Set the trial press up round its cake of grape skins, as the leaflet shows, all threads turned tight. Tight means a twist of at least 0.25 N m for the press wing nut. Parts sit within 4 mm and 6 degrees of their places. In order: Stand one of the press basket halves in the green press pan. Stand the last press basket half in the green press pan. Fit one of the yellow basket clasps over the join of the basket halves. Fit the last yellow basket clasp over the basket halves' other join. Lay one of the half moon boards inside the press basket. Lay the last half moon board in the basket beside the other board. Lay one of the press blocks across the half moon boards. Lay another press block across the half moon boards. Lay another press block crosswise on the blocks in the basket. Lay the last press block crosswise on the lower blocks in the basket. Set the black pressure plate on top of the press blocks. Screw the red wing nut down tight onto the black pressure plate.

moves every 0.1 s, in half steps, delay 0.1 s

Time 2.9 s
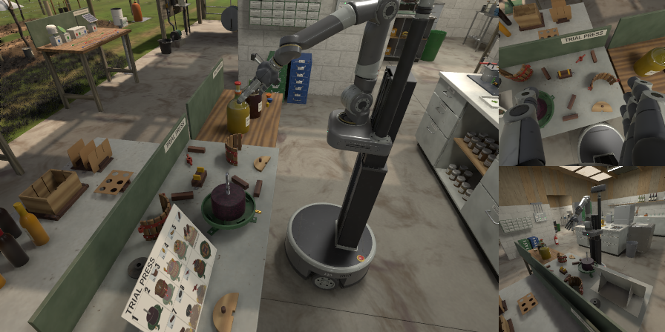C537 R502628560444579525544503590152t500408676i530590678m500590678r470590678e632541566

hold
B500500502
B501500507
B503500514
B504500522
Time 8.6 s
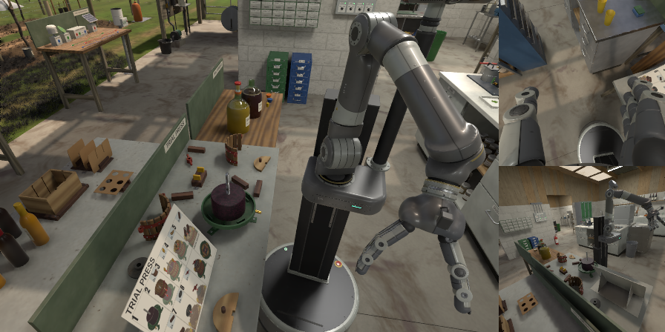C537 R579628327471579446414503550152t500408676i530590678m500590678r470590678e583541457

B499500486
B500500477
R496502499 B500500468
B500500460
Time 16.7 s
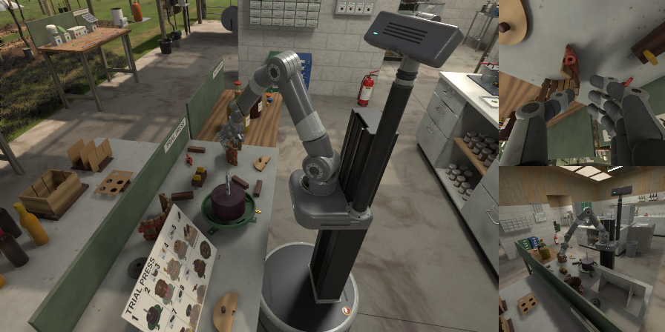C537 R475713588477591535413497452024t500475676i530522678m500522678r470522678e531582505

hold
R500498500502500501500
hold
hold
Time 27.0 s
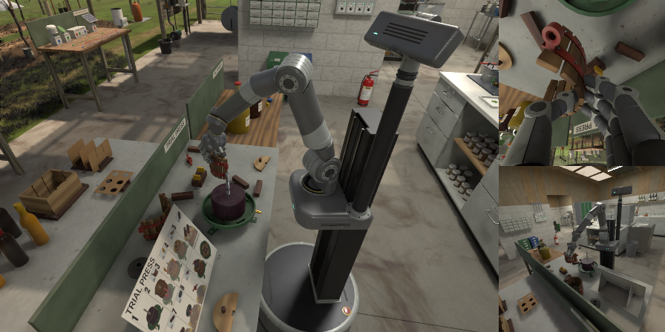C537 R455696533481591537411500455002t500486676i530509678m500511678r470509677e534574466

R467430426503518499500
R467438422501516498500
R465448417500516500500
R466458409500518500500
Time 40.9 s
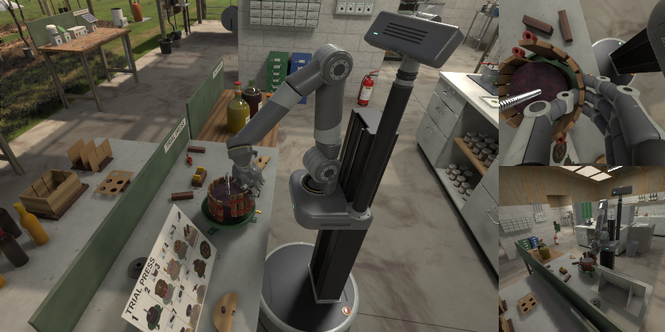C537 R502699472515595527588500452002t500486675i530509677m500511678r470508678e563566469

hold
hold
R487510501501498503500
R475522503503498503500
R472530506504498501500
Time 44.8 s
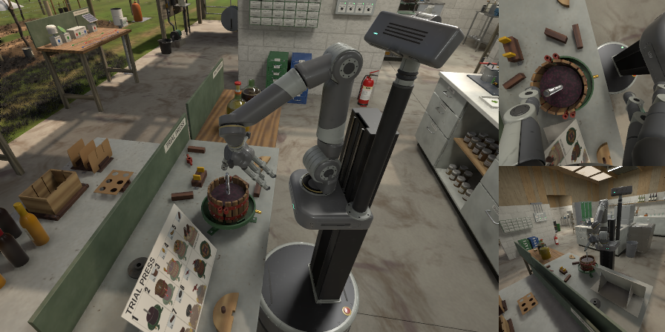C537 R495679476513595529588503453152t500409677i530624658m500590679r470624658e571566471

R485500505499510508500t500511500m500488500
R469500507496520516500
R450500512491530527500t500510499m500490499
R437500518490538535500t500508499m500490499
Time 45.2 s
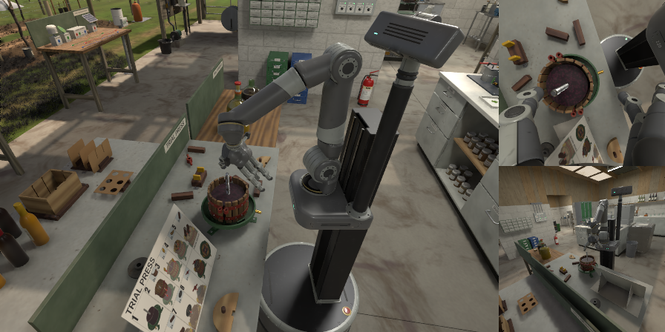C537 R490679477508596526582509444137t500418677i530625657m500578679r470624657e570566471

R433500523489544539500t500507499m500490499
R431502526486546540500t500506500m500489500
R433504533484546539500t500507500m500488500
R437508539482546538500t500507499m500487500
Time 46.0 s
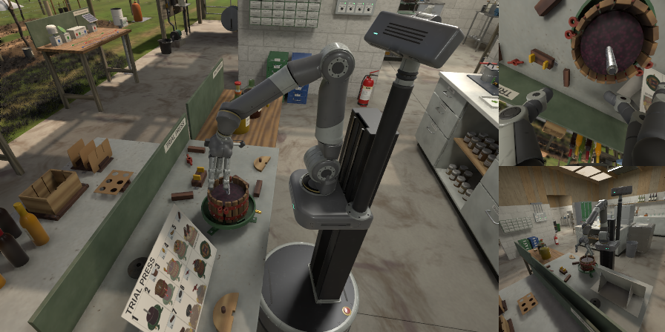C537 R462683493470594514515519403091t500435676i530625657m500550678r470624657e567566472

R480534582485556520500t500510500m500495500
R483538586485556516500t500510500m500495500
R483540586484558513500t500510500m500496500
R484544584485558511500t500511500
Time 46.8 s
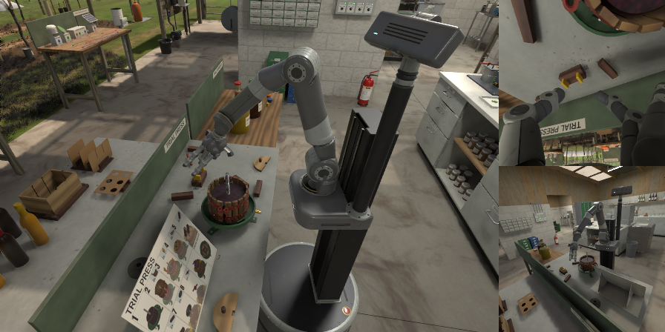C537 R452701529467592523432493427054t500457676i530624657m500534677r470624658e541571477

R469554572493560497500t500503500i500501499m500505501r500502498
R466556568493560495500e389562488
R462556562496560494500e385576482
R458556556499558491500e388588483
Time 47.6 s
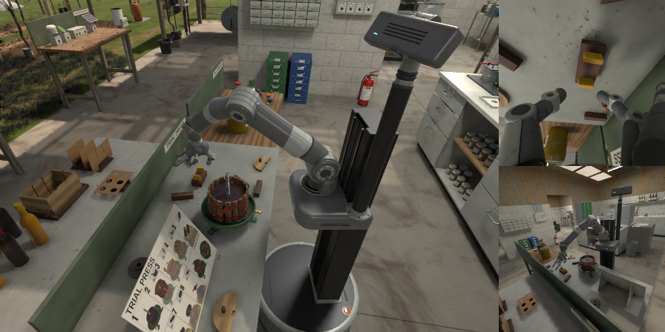C537 R437725555502595532400500507055t500459675i530625657m500538678r470623659e495603474

R486516507504514500500
hold
hold
hold
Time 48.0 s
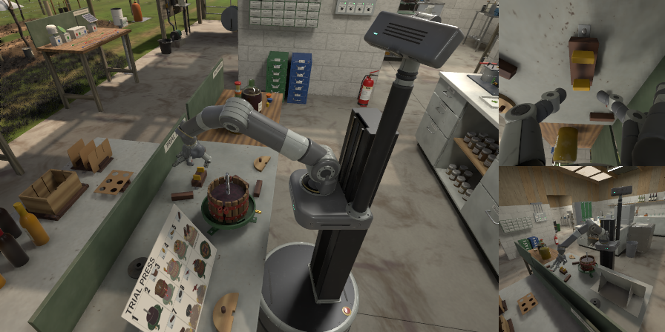C537 R434728556506594534401500517055t500459675i530625657m500538678r470623659e489612473

R502512505
R503528510499496502500
R503536514
R503536514498498499500
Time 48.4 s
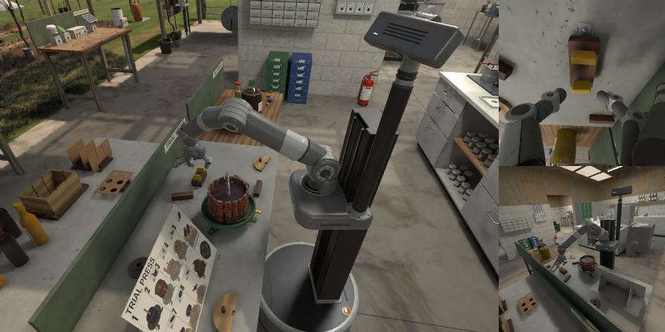C537 R434732558505594534401500515055t500459675i530625657m500538678r470623659e489613474

R504534512500498500500
R503528510
R500514504
hold
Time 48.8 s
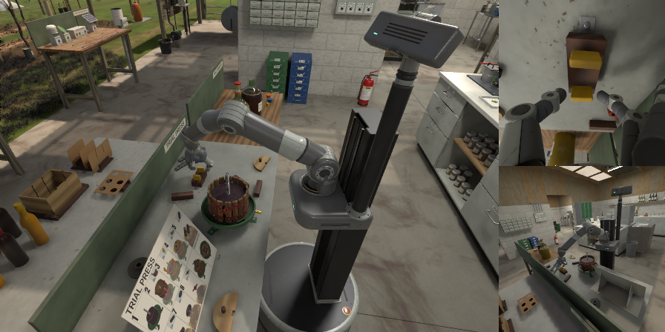C537 R435739560505594534401500514055t500459675i530625657m500538678r470623659e487617478

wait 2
Rt500508500m500491500r500502498
Rt500511500m500488500
Rt500511500
Rt500503500i500499501m500495499r500502498
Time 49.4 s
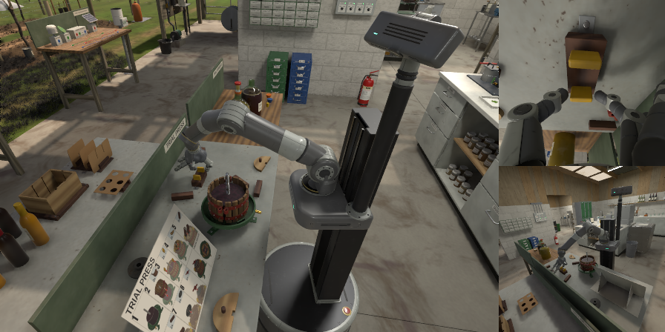C537 R435739561505594534401500514043t500465676i530625657m500531678r470622659e486617478

Rt500507498i500494505m500488496r500499501
Rt500512496i500493506m500480492r500495504
R502488501t500513496i500492506m500479493r500492506
R502466501t500514496i500492506m500479493r500492506
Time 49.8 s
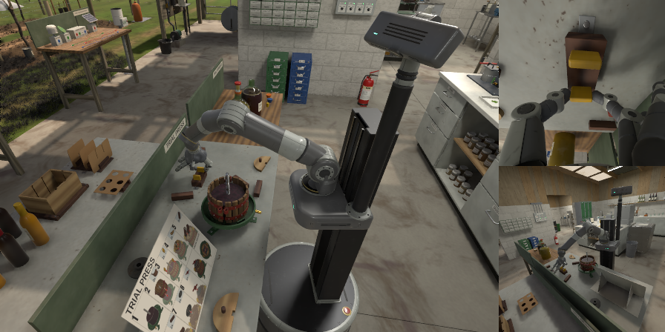C537 R435739561505594534401500514035t500469675i530620661m500527677r470620661e486617478

R501446496i500492506r500492506
R499436491i500492505r500492505
R502430475i500492505r500493505
R505428450i500492505r500495503
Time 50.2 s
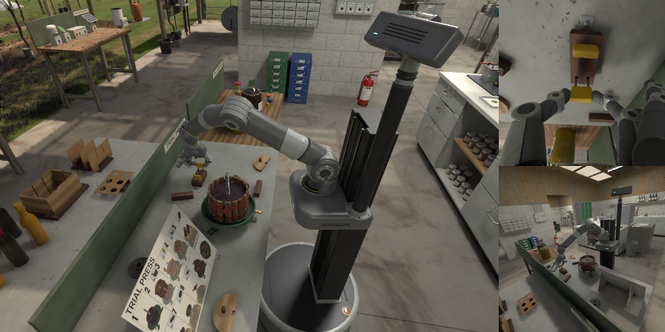C537 R435729560504594534401499514034t500469675i530611668m500527677r470609669e490611476

R509428430i500492505r500496502
R511432418i500492505r500499500e538454438
R514436413499502497500i500493503r500498501e541456435
R515440409i500496502r500496502
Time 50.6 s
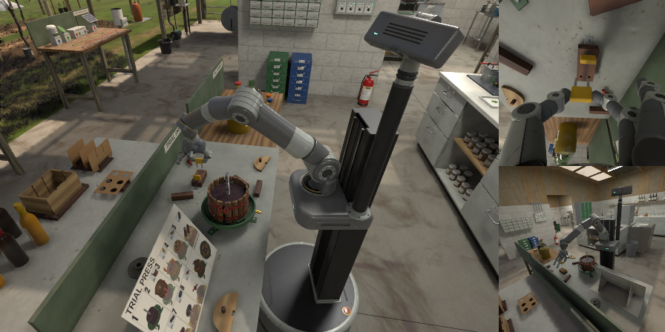C537 R437713546504594534401499514034t500469675i530601674m500527677r470604672e498600465

R518444406
R521450405i500498501r500497502
R522454403r500497501
R525458400
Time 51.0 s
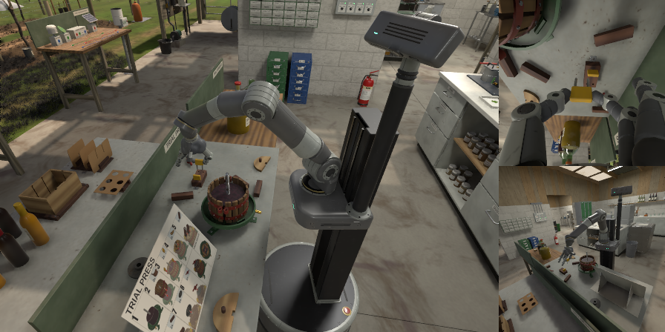C537 R441701526504594533401499515034t500469675i530597676m500527677r470600674e510590453

R528462399501502498500
R530466400i500499500r500497501
R531470401e559476466
R534474399e560480468
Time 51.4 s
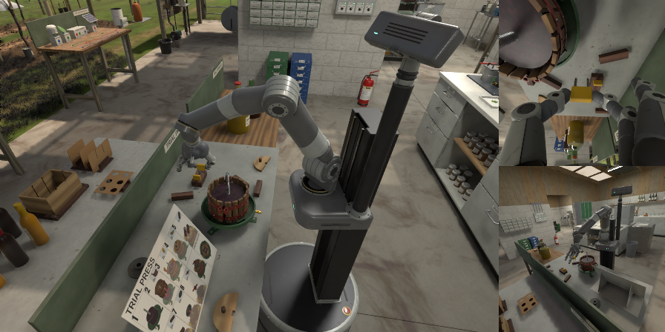C537 R447692504504594534401499515034t500469675i530595676m500527677r470597675e524582445

R537480396
R541486398499502497500
R544492401
R548500403
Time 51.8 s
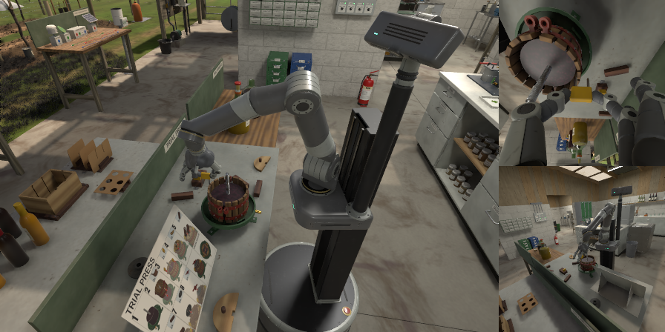C537 R455688482505594534401499516034t500469675i530594676m500527677r470595676e538577440

R553512407
R557528417
R552536439e529496486
R541536467
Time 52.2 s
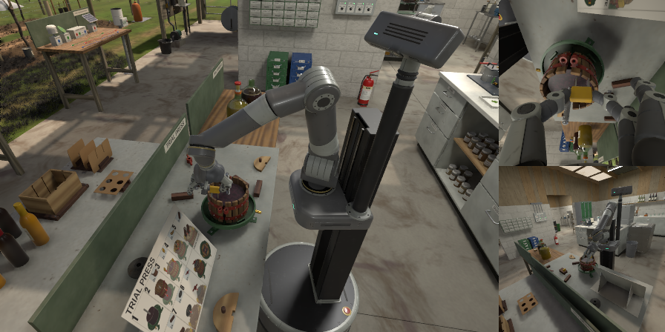C537 R467690462505594534401500516034t500469675i530594676m500527677r470595676e548574439

R524526488
R511512500
R502502501
hold
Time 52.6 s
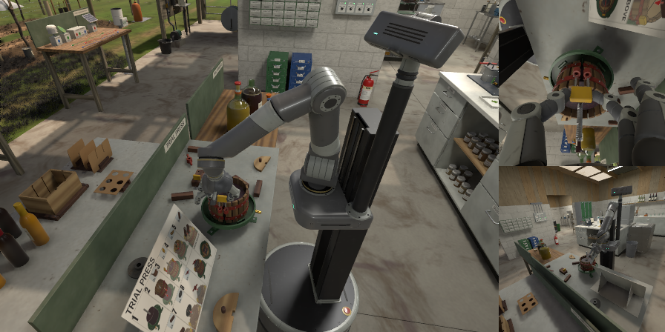C537 R473696457506594534401500516034t500469675i530594676m500527677r470595676e551574437

hold
R500514500500502500500
R498530499
R498536499
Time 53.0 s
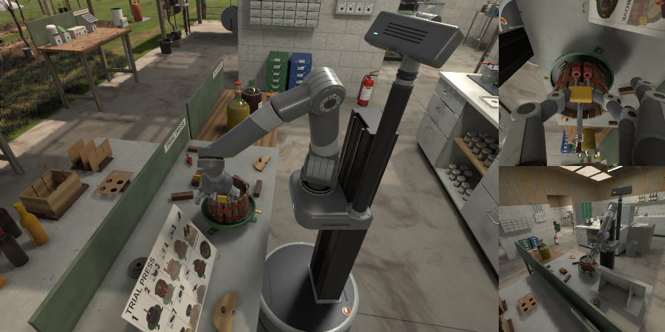C537 R473697457506594533401500516034t500469675i530594676m500527677r470595676e550575436

R498534499
R500532500499500502500
R500528500
R500516500
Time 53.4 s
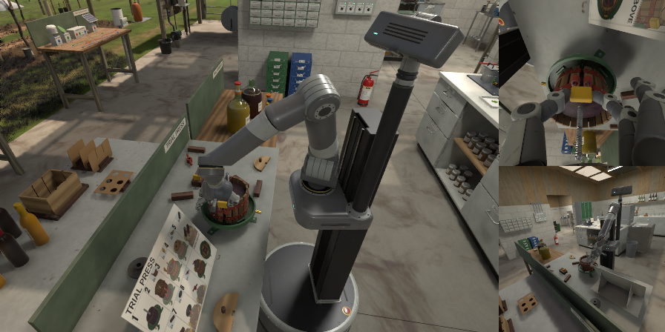C537 R473705457506594534401500517034t500469675i530594676m500527677r470595676e546578431

hold
R500500500
Rt500514496m500480494
Rt500511497m500485496
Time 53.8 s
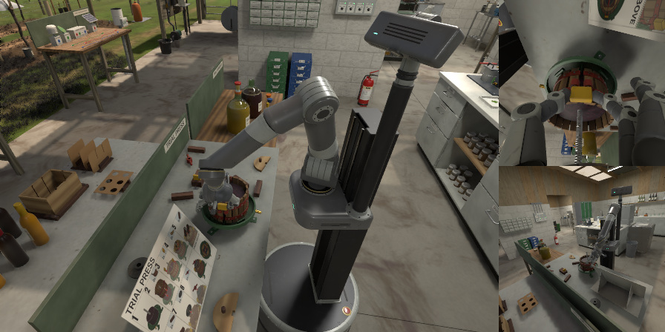C537 R473707457506594533401500517034t500469675i530594676m500527677r470595676e545579430

Rt500504499m500495499
R500498500t500499500m500500499
Rt500497500m500501499
R500494500t500496500m500502499
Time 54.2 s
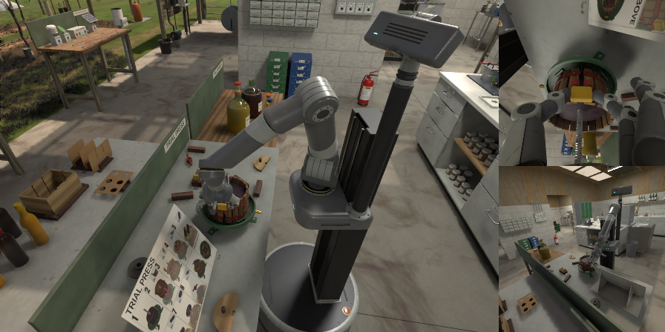C537 R473707457506594533401500517037t500469675i530594676m500529678r470595676e545579430

R500478500t500496500m500503500
R499462502499502502500t500493500i500514493m500508500r500514492
R496454511496512509500t500495500i500520489m500507501r500517491
R488458519492524520500i500520488r500517490
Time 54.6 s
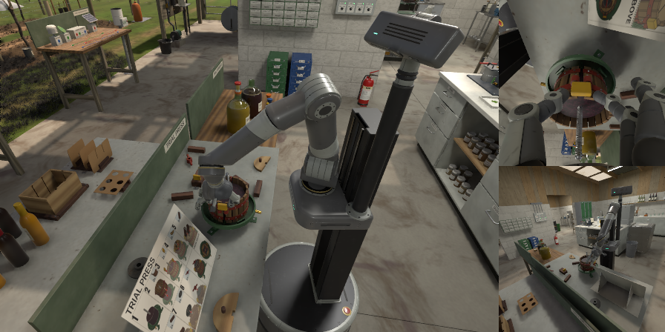C537 R473702457505594533402499517045t500464675i530598675m500532677r470598675e547577433

R480470533486536529500t500498500i500516489r500514490
R475482546482542534500i500511491m500502500r500513490
R471490551482546534500i500507494m500501500e519484544
R470494553480548533500m500501500e514488536
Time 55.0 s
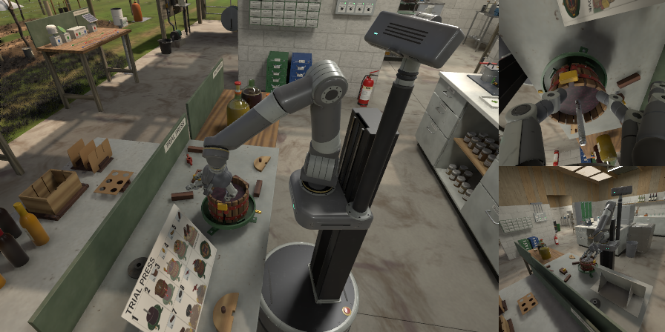C537 R468696464493597524411483542054t500460675i530621661m500537678r470619661e554571445

R470498553480548533500r500502498
R469502555481548531500i500501499
R469504555480550529500r500501499
R469506555478552528500
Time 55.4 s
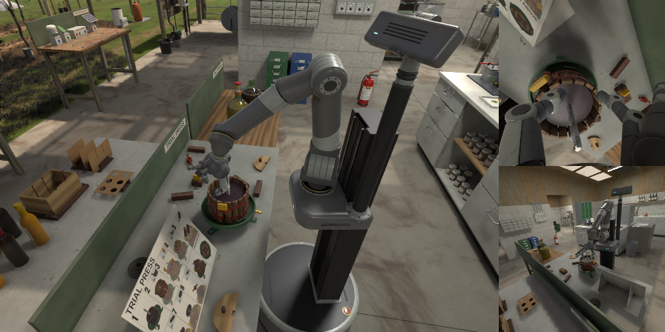C537 R461695475477596514438474574055t500460675i530624657m500538678r470624657e555569452

R470508559480552524500
R469510561481552520500
R467514560480554518500
R467516560481556514500
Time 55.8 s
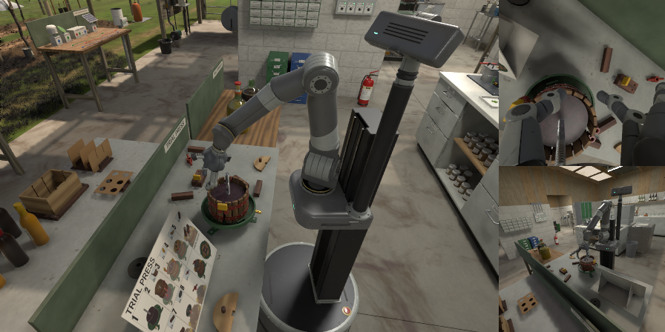C537 R454697488465593511478480595055t500460675i530625657m500538678r470625657e550570454

R469518561482558512500
R472520560481558510500
R471520562481556510500
R473522562484556509500
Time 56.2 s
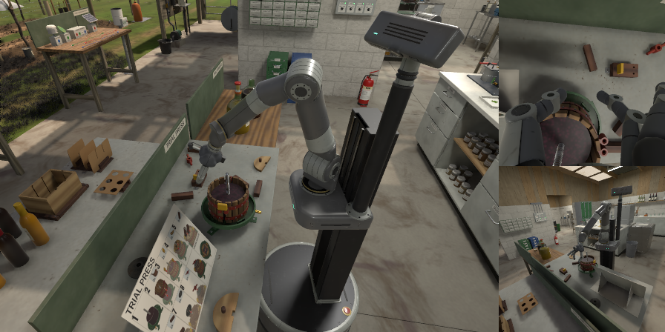C537 R447701501462592514523495597055t500460675i530625657m500538678r470625657e538574452

R474526559485558505500
R472528558488560504500
R474530559489560500500
R475532557490560498500
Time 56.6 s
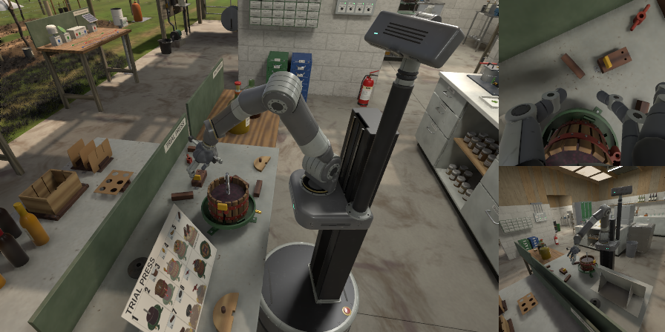C537 R441706515466592519563508577055t500460675i530625657m500538678r470625657e521583448

R476536555493560495500
R478538554496560494500
R480542550499560493500
R481544548501558492500
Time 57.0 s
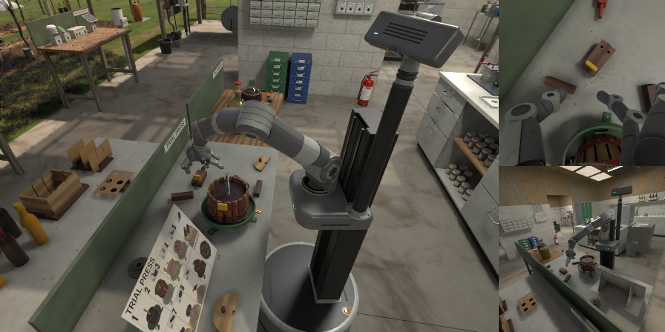C537 R436714527480595526592509539055t500460675i530625657m500538678r470625657e502602440

R483546543504558491500
R485548537506554491500
R489540528507542494500
R493526517505528498500
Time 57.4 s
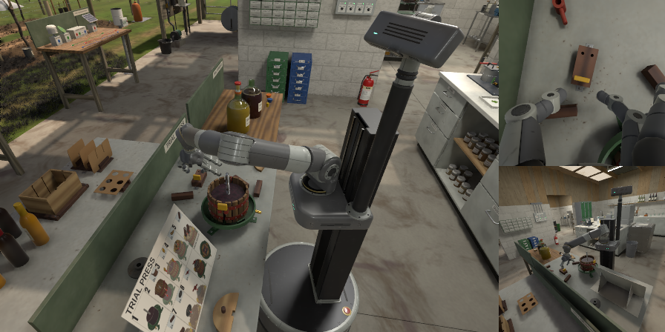C537 R432725537500595532600501496055t500460675i530625657m500538678r470625657e487627439

R498512506503514499500
hold
R500500500
hold
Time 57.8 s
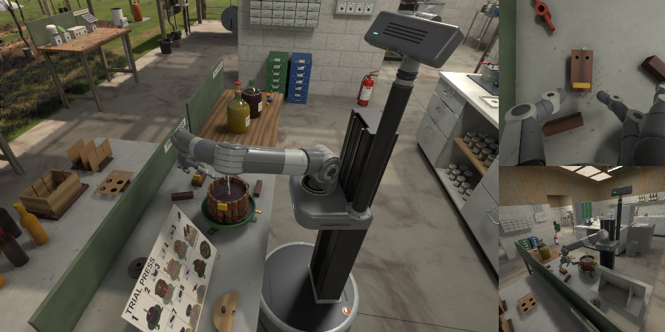C537 R432728539506594534598500483055t500460675i530625657m500538678r470625657e484635440

R499502502
R500512504500498500500
R503526510
R503536514497496501500
R502538516
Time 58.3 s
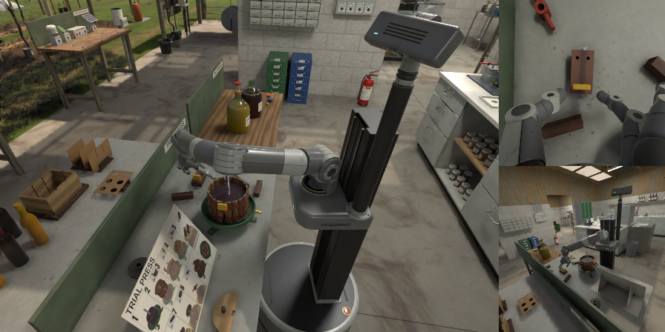C537 R432731540506594534599500483055t500460675i530625657m500538678r470625657e483636441

R504532512
R501524507
R500514504
hold
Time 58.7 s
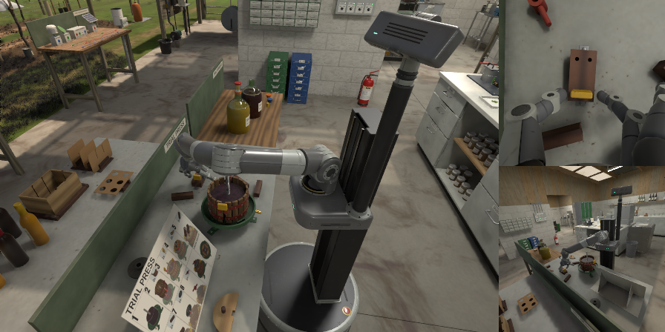C537 R432738543505594533599500485055t500460675i530625657m500538678r470625657e481639444

hold
hold
Rt500508500m500492500
Rt500511500m500488500
Rt500507500m500493500
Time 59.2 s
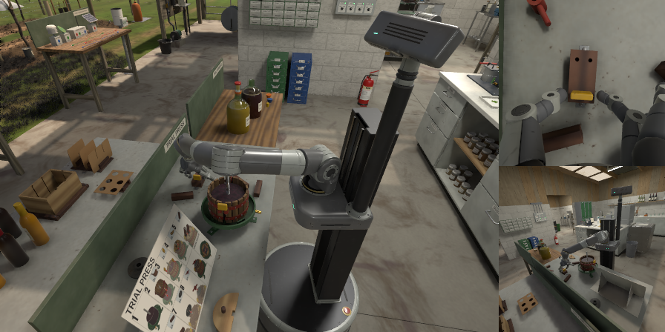C537 R432739543505594533599500485052t500461675i530625657m500536678r470625657e481639444

Rt500504500i500498501m500494499r500498502
Rt500508498i500493506m500487496r500494505
Rt500513496i500493506m500479493r500493506
R500488500t500514496i500492506r500492506
